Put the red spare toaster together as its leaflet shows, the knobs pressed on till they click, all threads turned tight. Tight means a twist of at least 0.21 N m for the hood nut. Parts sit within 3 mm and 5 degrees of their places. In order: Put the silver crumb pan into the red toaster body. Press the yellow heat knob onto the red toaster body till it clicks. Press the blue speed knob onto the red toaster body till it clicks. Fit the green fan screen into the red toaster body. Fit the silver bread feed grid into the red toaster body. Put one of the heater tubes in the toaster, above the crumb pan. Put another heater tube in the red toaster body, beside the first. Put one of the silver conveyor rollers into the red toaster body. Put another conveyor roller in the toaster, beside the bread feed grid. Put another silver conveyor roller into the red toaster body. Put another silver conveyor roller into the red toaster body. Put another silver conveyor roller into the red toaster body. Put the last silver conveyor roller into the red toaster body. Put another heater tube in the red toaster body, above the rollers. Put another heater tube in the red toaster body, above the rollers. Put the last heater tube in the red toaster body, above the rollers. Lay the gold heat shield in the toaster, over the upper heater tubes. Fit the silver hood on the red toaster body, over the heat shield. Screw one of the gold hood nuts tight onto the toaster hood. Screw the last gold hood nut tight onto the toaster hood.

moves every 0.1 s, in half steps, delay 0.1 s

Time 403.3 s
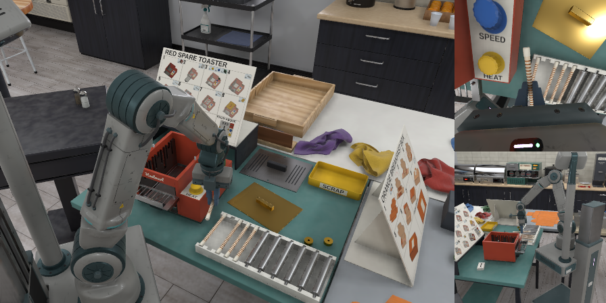C536 R490702463500600500599500488009e460586401

R473440550501458502500
R470440549501458502500
R470444549500460500500
R471448551500460500500
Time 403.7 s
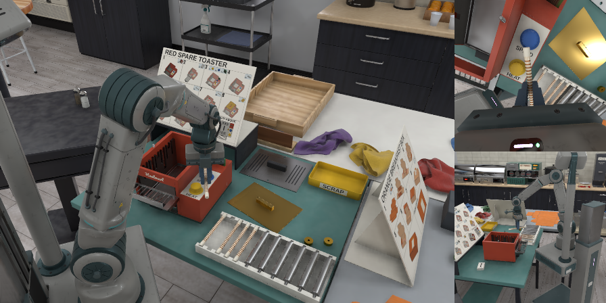C536 R484689473500600500599500517009e458585401

R469456555500460500500
R468464557500460500500
R466474558500460500500
R466482561501458502500
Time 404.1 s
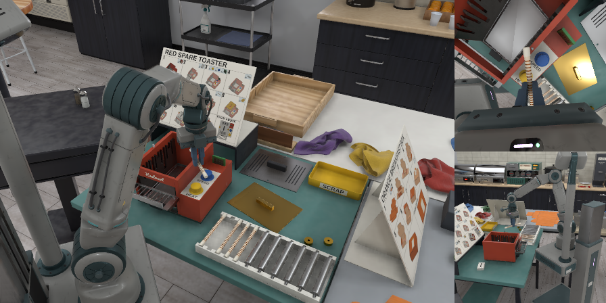C536 R478682484500600500590500544009e460587405

R464490562501458502500
R463496565500460500500
R463506567500460500500
R461512568500460500500
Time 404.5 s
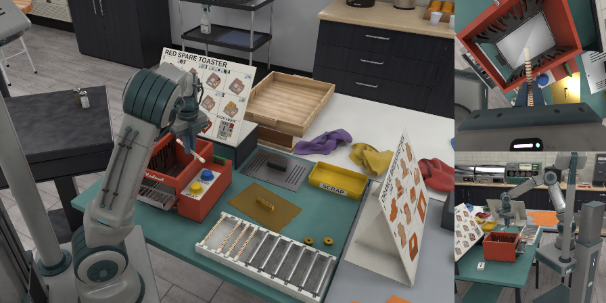C536 R470681497500600499573500568009e467592414

R459516569501460502500
R459518569503460501500
R463524565502462499500
R469528555502468499500
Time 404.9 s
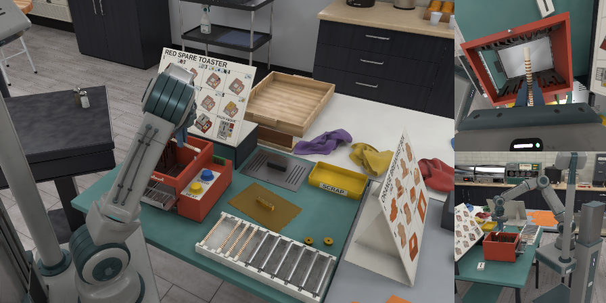C536 R462685511500600500552500586009e471600427

R480528534500480500500
R492526514
R498516504500498500497
hold
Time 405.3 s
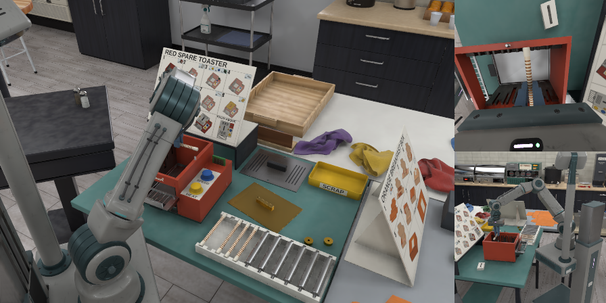C536 R459690516500600499544501590009e473604433

R500500500
hold
hold
hold
hold
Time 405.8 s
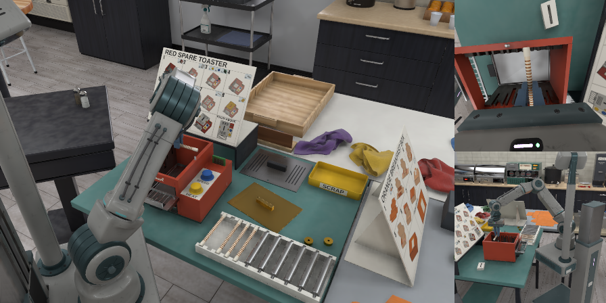C536 R459690516500600500543500590009e473604433

R502500499
R502504499
R502506499502500499500
R501506497
R501506497
R502508499500500500497
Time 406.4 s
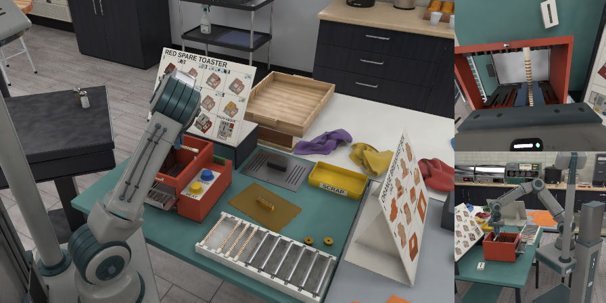C536 R459691515501600500543499590009e473603433

R500508500
R500508500
hold
hold
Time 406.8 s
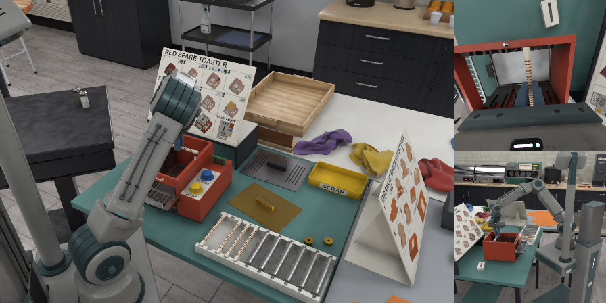C536 R460693515501600500543500590009e473604433

R500500500
hold
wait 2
R500512500
R500528500
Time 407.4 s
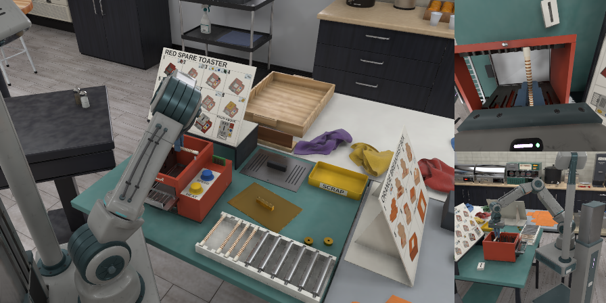C536 R460693516501600500543499590009e473604433

R502544499500500500497e516518512
R501552497
R500560500
R500566500
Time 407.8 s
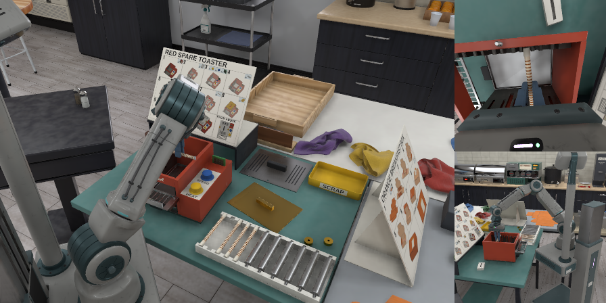C536 R460702515501600500543500590009e476608437

R500568500
R500566500
R500552500
R500534500501502502510
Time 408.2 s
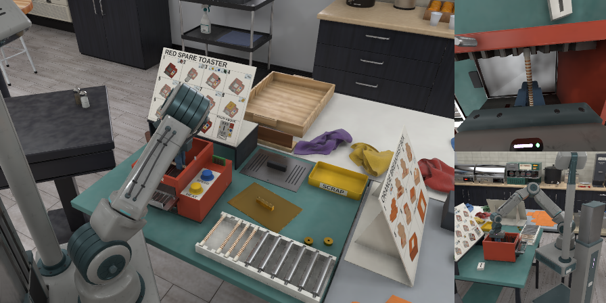C536 R460716516500600500543500590009e478613441

R501516497500502500504
R499506498500500500500
R498500501
hold
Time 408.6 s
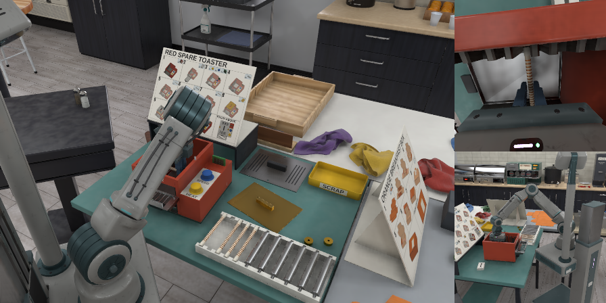C536 R459719515500600500544500590013e478614442

hold
hold
R502486499
R502468499
R500436500
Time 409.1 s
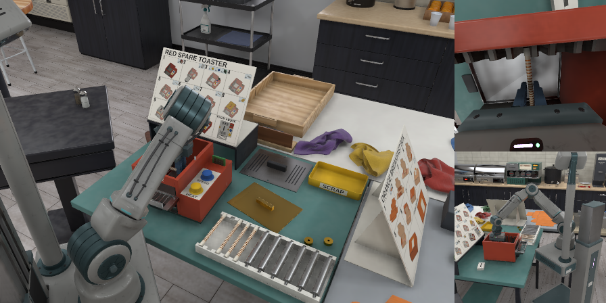C536 R460717515500600500544500590013e478613441

R499414498
R501398495
R506396490500502500500
R512404481500508500500e488462454
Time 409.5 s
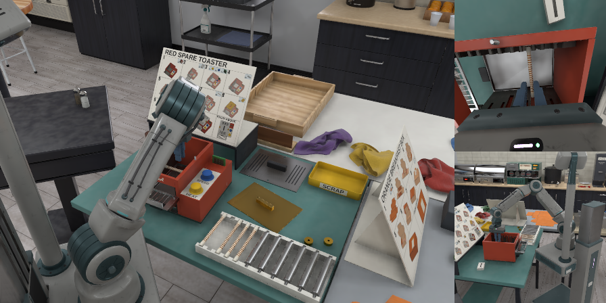C536 R460697515500600501544499590013e474605434

R518420471500516500500
R527434459500526500500
R530444451500534500505
R535454443498538501500
